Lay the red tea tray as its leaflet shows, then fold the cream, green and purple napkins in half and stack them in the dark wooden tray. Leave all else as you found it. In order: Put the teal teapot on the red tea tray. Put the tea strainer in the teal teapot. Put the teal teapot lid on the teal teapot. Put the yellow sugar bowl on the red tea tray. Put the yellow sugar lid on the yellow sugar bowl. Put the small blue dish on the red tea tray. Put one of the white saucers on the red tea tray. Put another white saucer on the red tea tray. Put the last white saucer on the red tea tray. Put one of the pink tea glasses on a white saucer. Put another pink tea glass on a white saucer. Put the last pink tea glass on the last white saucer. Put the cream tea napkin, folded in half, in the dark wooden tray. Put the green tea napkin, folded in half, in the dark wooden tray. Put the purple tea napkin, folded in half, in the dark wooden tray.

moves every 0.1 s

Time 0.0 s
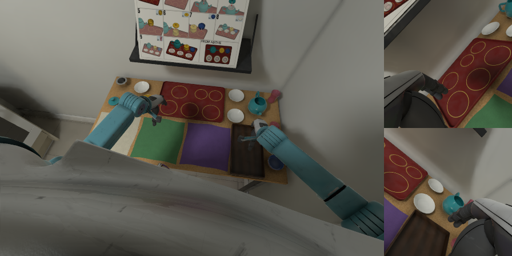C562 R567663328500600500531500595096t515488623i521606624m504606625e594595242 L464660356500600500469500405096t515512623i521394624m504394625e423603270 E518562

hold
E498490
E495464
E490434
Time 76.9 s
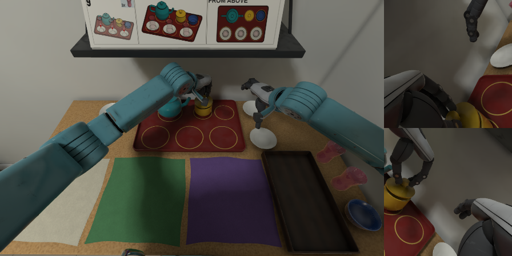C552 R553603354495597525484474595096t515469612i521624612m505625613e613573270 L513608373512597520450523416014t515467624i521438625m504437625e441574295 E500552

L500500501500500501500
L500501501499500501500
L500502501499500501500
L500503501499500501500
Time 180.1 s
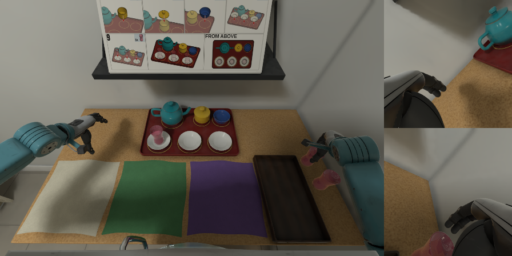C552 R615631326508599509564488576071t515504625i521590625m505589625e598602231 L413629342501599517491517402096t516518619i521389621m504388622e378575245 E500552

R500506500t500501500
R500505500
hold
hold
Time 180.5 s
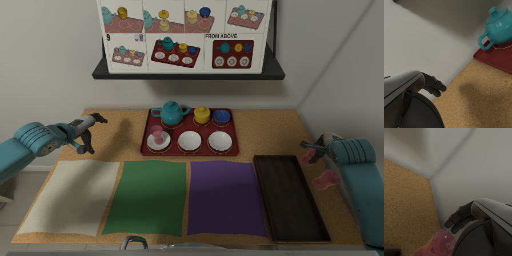C552 R615633326508599509564488576070t515504625i521589625m505589625e597602231 L413629342501599517491517402096t516518619i521389621m504388622e378575245 E500552

hold
Rt500504500i500494500m500494500
Rt500510500i500488500m500489500
Rt500511500i500487500m500488500
Rt500510500i500488500m500488500
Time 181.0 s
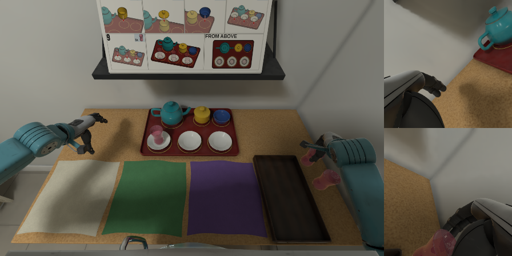C552 R615632326508599509564488576049t515514625i521577625m505578625e597602231 L412629342501599517491517402096t516518619i521389621m504388622e378575245 E500552

Rt500510500i500495500m500490500
Rt500505500i499500500m500495500
Rt500500499i500498500m500500499
Rt501504499i500495499m500499499
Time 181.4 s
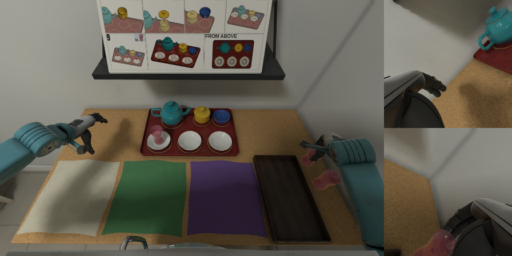C552 R615632326508599509564488576044t515515625i521574625m504575625e597602231 L412629342501599517491517402096t516518619i521389621m504388622e378575245 E500552

Rt501509499i500492499m500497499
Rt501510499
Rt501511498i499493499m500495499
Rt500511498i499492499
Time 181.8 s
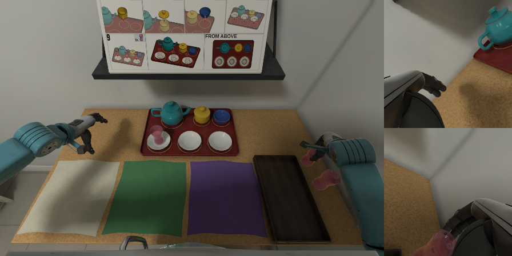C552 R615633326508599509564488576042t515516624i521573625m504573625e597602231 L412629342501599517491517402096t516518619i521389621m504388622e378575245 E500552

hold
hold
hold
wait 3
R499495501
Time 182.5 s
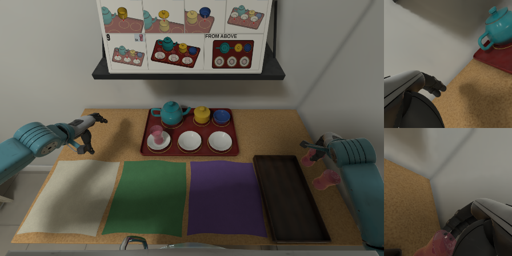C552 R615633326508599509564488576042t515516624i521572626m504573625e597603231 L412629342501599517491517402096t516518619i521389621m504388622e378575245 E500552

R499489501
R499482502
R496478503
R486481507500497500500
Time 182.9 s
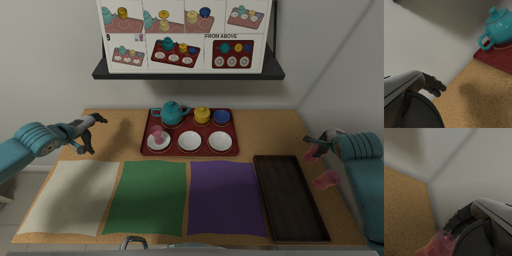C552 R614626326508599509564488576042t515516624i521572626m504573625e598602233 L412629342501599517491517402096t516518619i521389621m504388622e378575245 E500552

R474488512500493500500
R464495516500491500500
R459498518500490500500e493503517
R456499519500489500500
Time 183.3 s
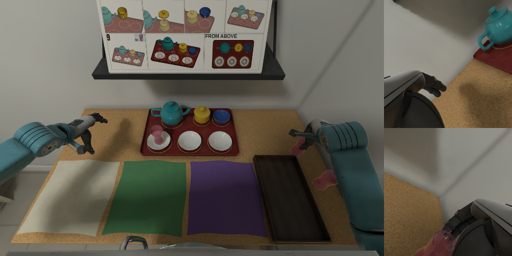C552 R600622333507599510554488583042t515516624i521572626m504573625e596603240 L413629342501599517491517402096t516518619i521389621m504388622e378575245 E500552

R454499518500488501500
R453500516500487501500
R453500513500487500500
R452500510500487500500
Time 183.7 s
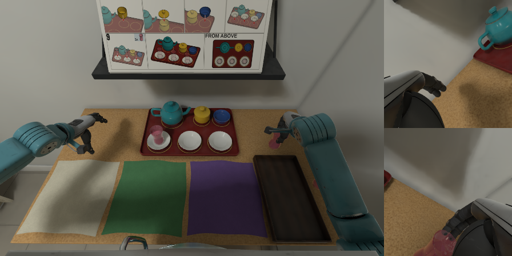C552 R580622340505599511538488592042t515516624i521572626m504573625e590604247 L412628342501599517491517402096t516518619i521389621m504388622e378574245 E500552

R451500508501486501500
R451500507501486501500
R451500507500486500500
R451500507500486500500
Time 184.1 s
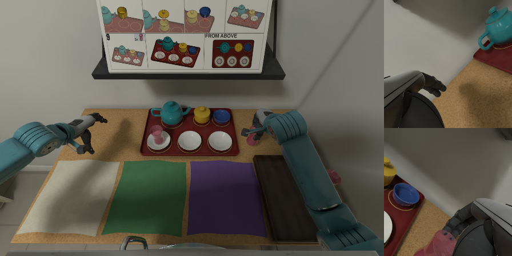C552 R558622343503599512518488597042t515516624i521572626m504573625e583605253 L412628342501599517491517402096t516518619i521389621m504388622e378574245 E500552

R452500507500486501500
R452500506500487501500
R451500506500488500500e484496516
R450500505500489500500e491492520
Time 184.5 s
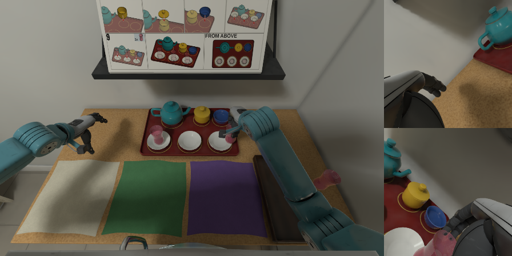C552 R537623346500599512499488599042t515516624i521572626m504573625e575604260 L413629342501599517491517402096t516518619i521389621m504388622e378575245 E500552

R451501504500489501500e495490523
R454501504500490501500e494490523
R457500504500491501500e495487525
R461500503500492500500e497485525
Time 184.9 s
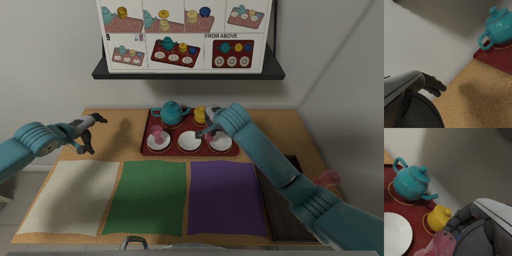C552 R517623348498599512484488598042t515516624i521572626m504573625e572599270 L413629342501599517491517402096t516518619i521389621m504388622e378574245 E500552

R466501502500493500500e492488519
R470501502500495501500e486493511
R473501502500497501500
R479504501500498500500
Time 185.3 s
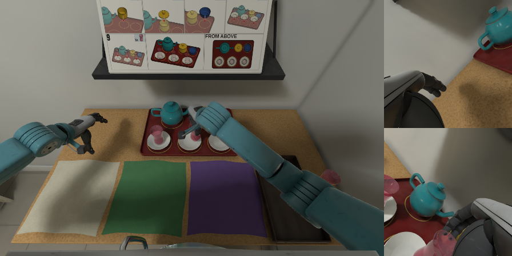C552 R504623349498599512477488597042t515516624i521572626m504573625e567596276 L412629342501599517491517402096t516518619i521389621m504388622e378575245 E500552

R485508501500498500500
R492510500
R497509500
R499505500
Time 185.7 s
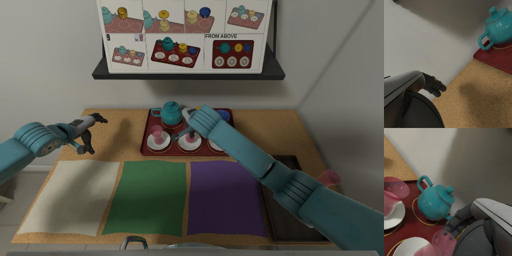C552 R499627349497599512475488596042t515516624i521572626m504573625e563596276 L413629342501599517491517402096t516518619i521389621m504388622e378575245 E500552

hold
hold
hold
R501502500
R501503500
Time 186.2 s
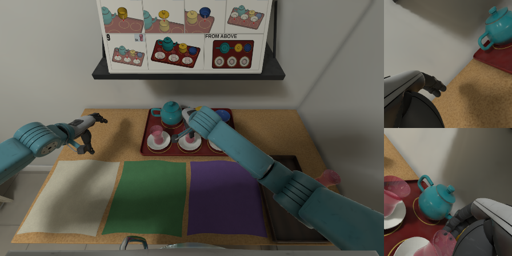C552 R499628350497599512475488596042t515516624i521572626m504573625e563596276 L413629342501599517491517402096t516518619i521389621m504388622e378575245 E500552

R500504499
R500504499
R500504499
R500503500
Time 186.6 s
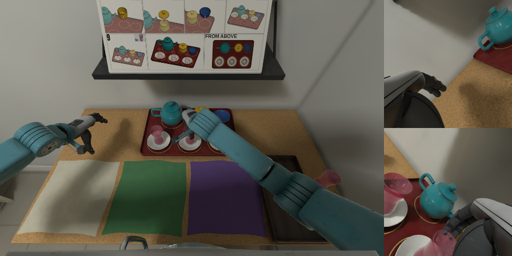C552 R499630349497599512475488596042t515516624i521572626m504573625e563597275 L412629342501599517491517402096t516518619i521389621m504388622e378575245 E500552

R500503500
R500503499
R500504499
R500504499
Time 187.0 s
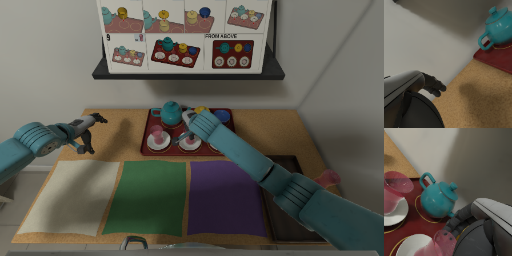C552 R499631349497599512475487596041t514516624i521572625m504573625e563597275 L412629342501598517491517402096t516518619i521389621m504388622e378575245 E500552

R500499500
hold
hold
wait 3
R500500500t500506500i500496499m500498500
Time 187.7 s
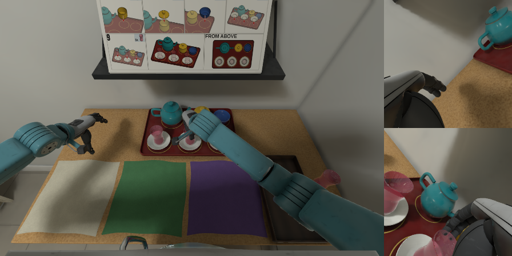C552 R499631349497599512475488596041t514516624i521572626m504573625e563597275 L413629342501599517491517402096t516518619i521389621m504388622e378575245 E500552

Rt500501500i500499500m500499500
Rt500499500i500501500m500501500
Rt500499500i500502500m500502500
Rt500498500i500502500m500503500
Rt500498500i500503500m500503500
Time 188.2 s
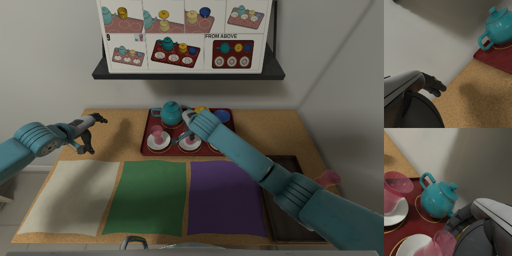C552 R499631349497599512475488596046t514514624i521574626m504575625e563597275 L412629342501599517491517402096t516518619i521389621m504388622e378575245 E500552

Rt501493500i500510500m500508500
Rt501489500i500514500m500513500
Rt501492500
Rt500496500
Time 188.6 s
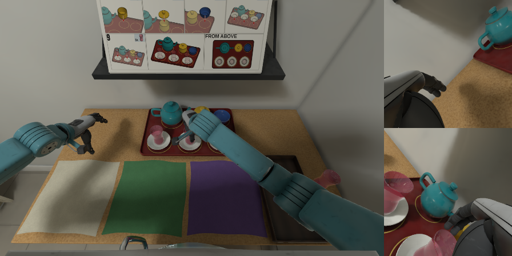C552 R499631349497599512475488596068t515505624i521587626m504587626e563597275 L412629342501599517491517402096t516518619i521389621m504388622e378575245 E500552

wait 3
Rt500501500
hold
hold
R500494500501500501500
R501488499502500501500
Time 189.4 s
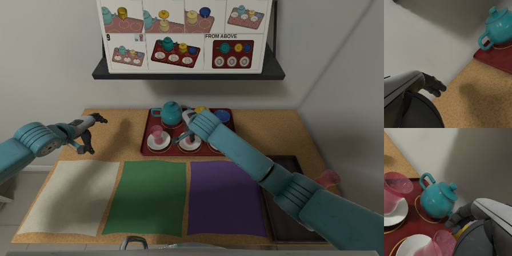C552 R499630349497599512475488596069t515504624i521589626m504589625e564597275 L412629342501599517491517402096t516518619i521389621m504388622e378575245 E500552

R505483497503501501500
R510481496504502501500
R522486493503505500500
R533494490501508500500
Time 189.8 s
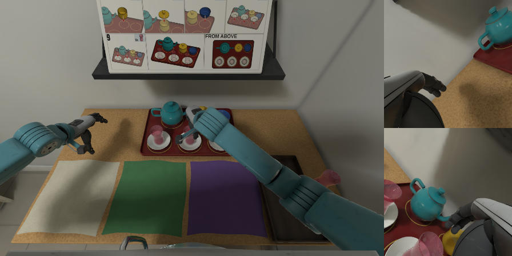C552 R504623347496598517479482596069t515505624i521589626m504589625e568598273 L413629342502598517491517402096t516518619i521389621m504388622e378575245 E500552

R542499487500510500500
R547500486500511500500
R550501485499512500500e532503480
R551501484499513500500t500499500i500501500e532501479
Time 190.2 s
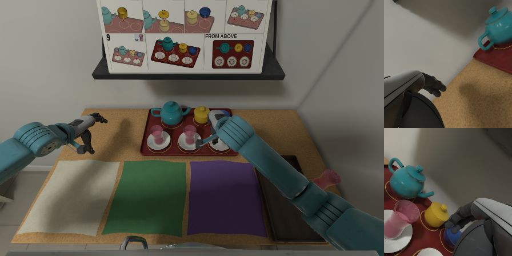C552 R524622341498598518495482598069t515505624i521589626m504589625e580601264 L412629342502598517491517402096t516518619i521389621m504388622e378575245 E500552

R549502483499513500500
R546502484499512499500
R542502485499511499500
R538502487499510500500
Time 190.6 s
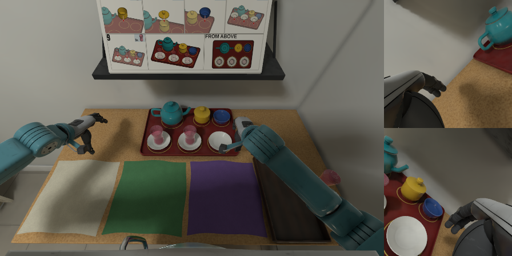C552 R542623335501599517511483598070t515504624i521590626m504589625e592601254 L412629342502598517491517402096t516518619i521389621m504388622e378575245 E500552

R533502488499509500500
R529501490499508499500
R525501492500506499500e515495489
R520501493500505500500e514495491
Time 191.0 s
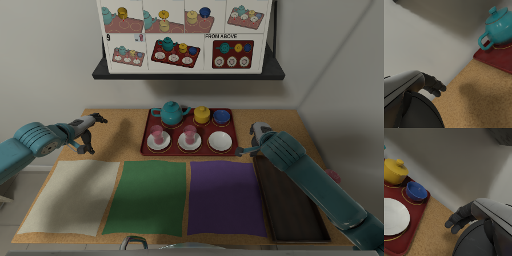C552 R556623330503599516523484596070t515504624i521590626m504589625e599599247 L412629342502598517491517402096t516518619i521389621m504388622e378575245 E500552

R511501496
R503500498
hold
hold
hold
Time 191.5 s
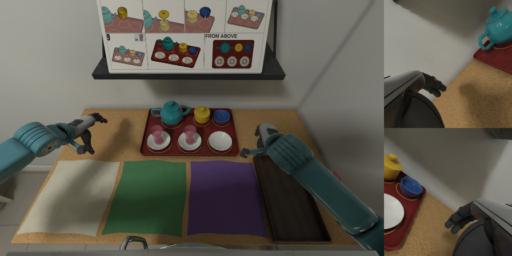C552 R560623328504599516526484595070t515504624i521590626m504589625e601598246 L413629342501599517491517402096t516518619i521389621m504388622e378574245 E500552

Re487509494
R499500501e474517487
Re468518484
R500500500e466517485
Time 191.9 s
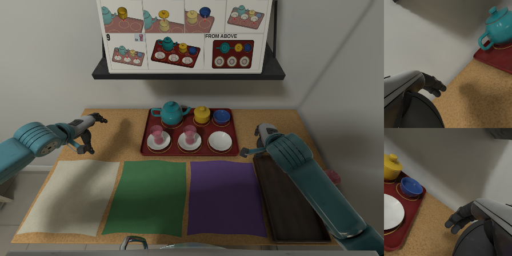C552 R560623328503599515526484595070t515504624i521590626m504589625e592604241 L412629342501598517491517402096t516518619i521389621m504388622e378574245 E500552

Re464516486
Re462513487
Re466509489
hold
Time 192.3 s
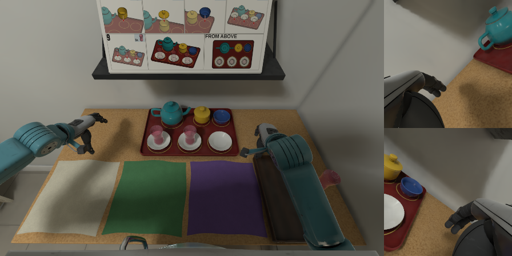C552 R560623329503599516526484595070t515504624i521590626m504589625e577610236 L412629342501598517491517402096t516518619i521389621m504388622e378575245 E500552

hold
hold
hold
hold
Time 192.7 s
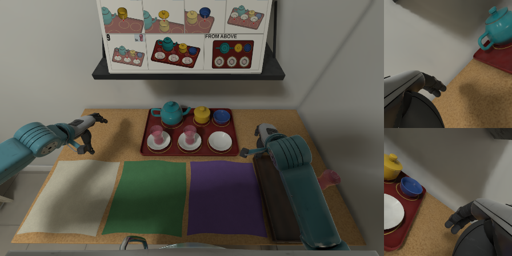C552 R560624328504599516526484595070t515504624i521590626m504589625e576610236 L413629342501599517491517402096t516518619i521389621m504388622e378575245 E500552

R510500495500503500500
R521501491499506500500
R529501488499507500500
R533501486499508500500
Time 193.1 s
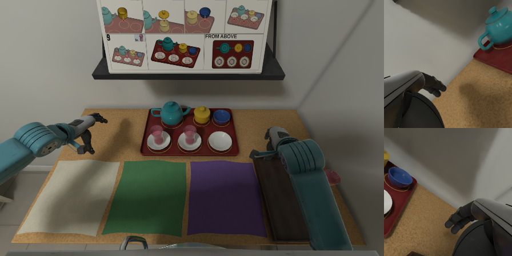C552 R569624324505599514534485593070t515504624i521590626m504589625e579609232 L413629342502598517491517402096t516518619i521389621m504388622e378575245 E500552

R538501483499510500500
R542501482499511500500
R544501481499511500500
R544501480499511500500
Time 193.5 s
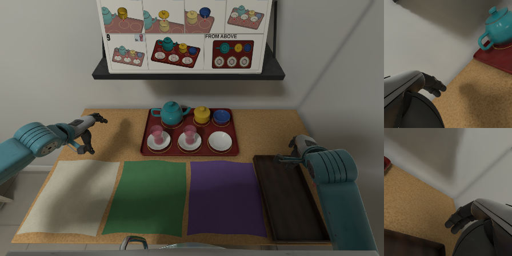C552 R585624317506599512547486587070t515504624i521590626m504589625e584608223 L413629342502598517491517402096t516518619i521389621m504388622e378575245 E500552

R542501480499511500500
R539501480499510500500
R536501482499509500500
R533501484500507499500
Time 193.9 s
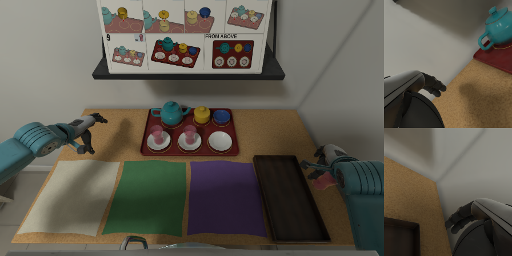C552 R604625308507599510560487579070t515504624i521590626m504589625e587605216 L412629342502598517491517402096t516518619i521389621m504388622e378575245 E500552

R529501485500506499500
R525501487499506500500
R521501489499505500500
R517501491500504500500
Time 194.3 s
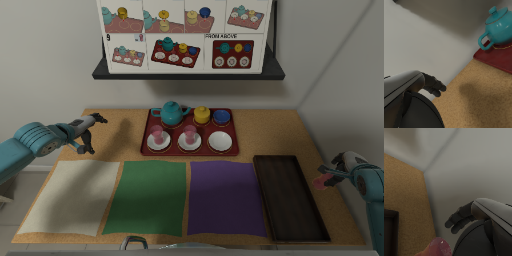C552 R614625302508599509566488574070t515504624i521590626m504589625e590603211 L412629342501599517491517402096t516518619i521389621m504388622e378575245 E500552

R509500495500503500500
hold
hold
hold
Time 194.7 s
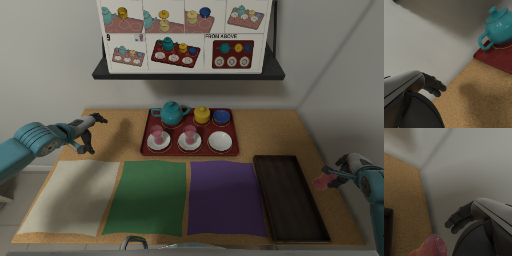C552 R616625301508599509568488573070t515504624i521590626m504589625e590603210 L412629342501599517491517402096t516518619i521389621m504388622e378575245 E500552

R501502501
R502505502500499500500
R502507503
R502509502
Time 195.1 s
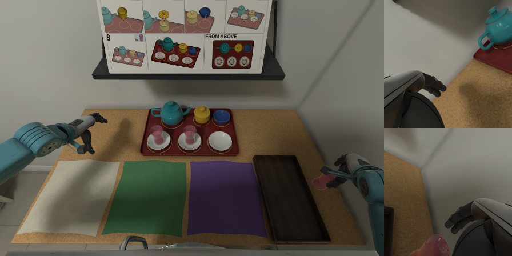C552 R617627302508599509567488573070t515504624i521590626m504589625e590603210 L413629342501599517491517402096t516518619i521389621m504388622e378575245 E500552

R501509501e501499497
R500509500
R500508500
R500507500
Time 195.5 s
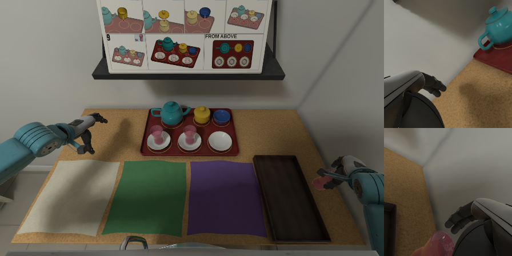C552 R617631302508599509567488573070t515504624i521590626m504589625e589603209 L413629342501599517491517402096t516518619i521389621m504388622e378575245 E500552

R500506500
R500505500
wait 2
R500500500
hold
Rt500503500i500498500m500497500
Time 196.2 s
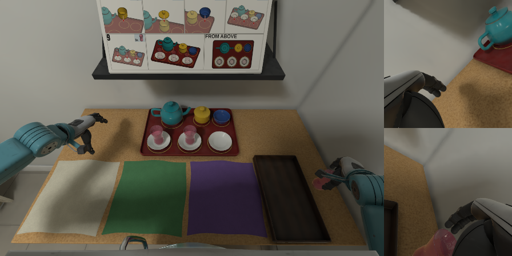C552 R617633302508599509567488573070t515504624i521590626m504589625e589603209 L412629342501599517491517402096t516518619i521389621m504388622e378575245 E500552

Rt500509500i500493500m500492500
Rt500512500i500489500m500488500
Rt500512500i500489500m500488500
Rt500511500i500489500m500488500
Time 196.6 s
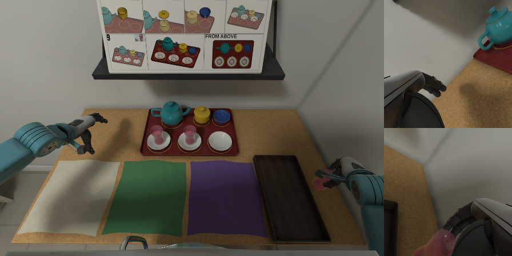C552 R617633302508599509567488573046t515516624i521578626m504576626e589603209 L412629342501599517491517402096t516518619i521389621m504388622e378575245 E500552

Rt500509500i500495500m500495500
Rt500497500m500500499
Rt500502499i500498499m500498499
Rt501507499i500495499m500496499
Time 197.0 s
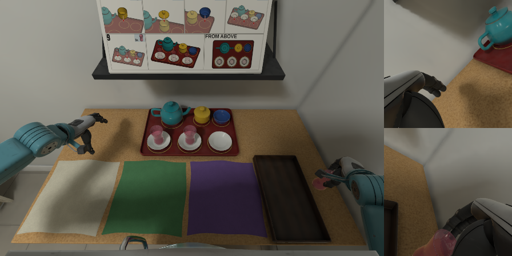C552 R617633302508599509567488573044t515515624i521575625m504575625e589603209 L412629342501599517491517402096t516518619i521389621m504388622e378575245 E500552

Rt501512498i500494499
hold
Rt501511498i500493499m500495499
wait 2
Rt500511499
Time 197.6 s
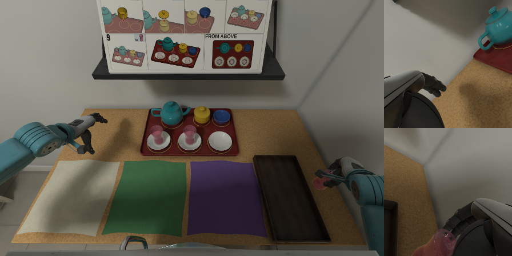C552 R617633302508599509567488573042t515517624i521574625m504574625e589603209 L412629342501599517491517402096t516518619i521389621m504388622e378575245 E500552

hold
hold
hold
R500495500
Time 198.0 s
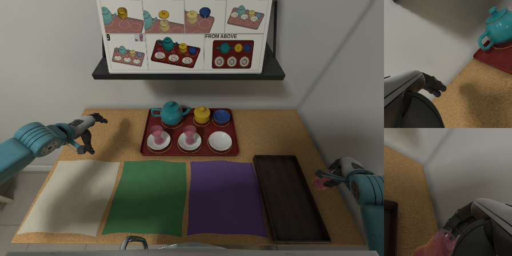C552 R617633302508599509567488573042t515517624i521574625m504574625e589603209 L412629342501599517491517402096t516518619i521389621m504388622e378575245 E500552

R500489501
R499483502
R497479503
R490479508500497500500
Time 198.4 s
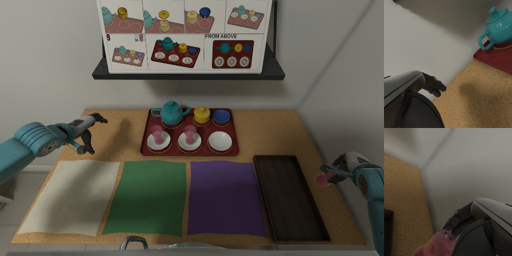C552 R616626303508599509567488573042t515517624i521574625m504574625e590603211 L412629342501599517491517402096t516518619i521389621m504388622e378575245 E500552

R482483514500495500500
R472491520500492500500
R464497525500490500500
R460499528500489500500
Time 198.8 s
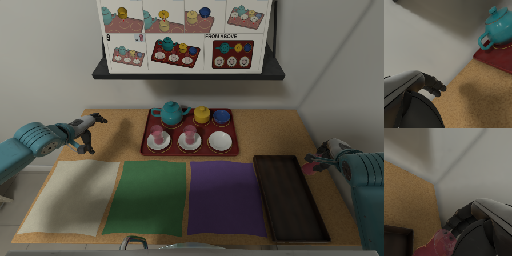C552 R605622311508599510558488580042t515517624i521574625m504574625e591605220 L412629342501599517491517402096t516518619i521389621m504388622e378575245 E500552

R459499528500489500500
R459499528500489500500
R458500527500489501500
R457500525501489501500
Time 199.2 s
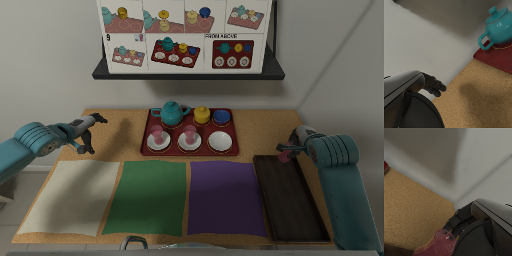C552 R587621324506599510544488589042t515517624i521574625m504574625e587607232 L412629342501599517491517402096t516518619i521389621m504388622e378575245 E500552

R455501522501488500500
R454501519500488500500e489501522
R454501519500488501500
R455502519500488501500
